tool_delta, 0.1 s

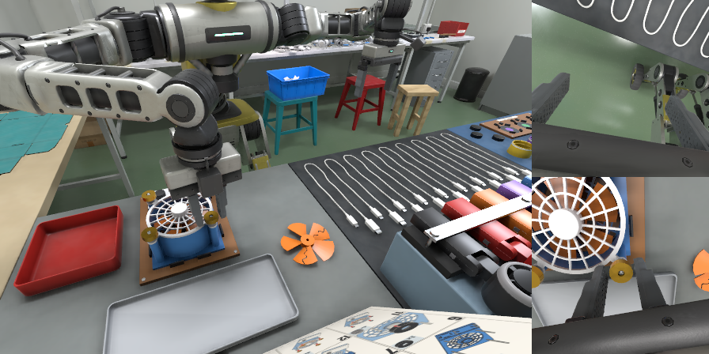R -98 327 324, -1 100 0, 88 0 48, 31. L 319 251 763, 0 100 0, -88 0 -47, 110. Base. Camera 1223, 0 60 80, 100 0 0

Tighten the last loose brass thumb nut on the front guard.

R500500500500500439500 L500500500 B500500500
